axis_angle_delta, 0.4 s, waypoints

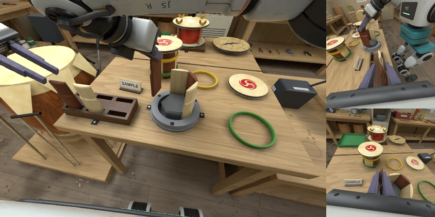R 518 69 220, 72 -27 -64, -36 -93 0, 13. L 438 389 184, -8 -81 -58, -100 10 0, 38. Base. Head 6 49. Camera 147 8 403, 65 6 -76, 10 -100 0

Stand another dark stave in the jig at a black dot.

right position: 0.2 -3.0 -1.4; rotation: -0.01 0.04 -1.00 14.2; gripper: 0.0
left position: 0.0 0.0 0.0
base: 0.0 0.0 0.0
